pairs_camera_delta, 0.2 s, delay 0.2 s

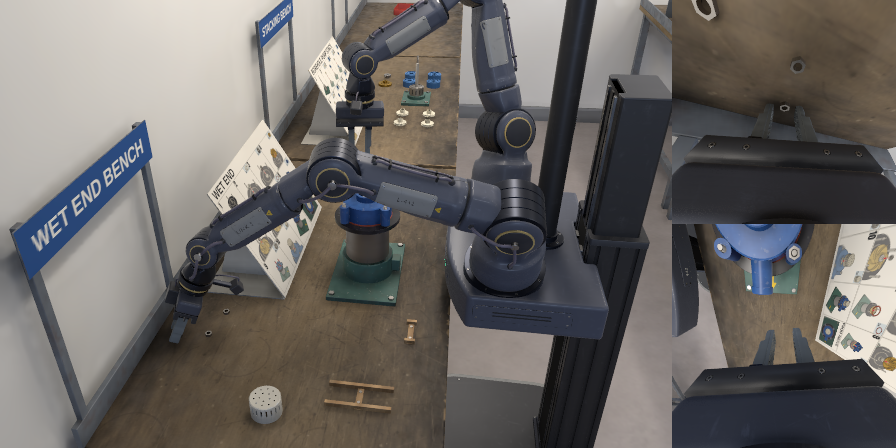R 58 -176 1509, 2 85 52, -100 0 4, 25. L -340 227 1326, -39 81 44, 13 52 -85, 30. Base. Camera 888, -3 -85 -52

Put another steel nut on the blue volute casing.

R: position x=+0 y=+0 z=+0 rotation rx=+0.1 ry=+0.0 rz=+0.0 | L: position x=+1 y=+0 z=+0 rotation rx=-0.3 ry=-0.2 rz=+0.3 grip=-21 | base forward=+0 left=+0 turn_left=+0.0
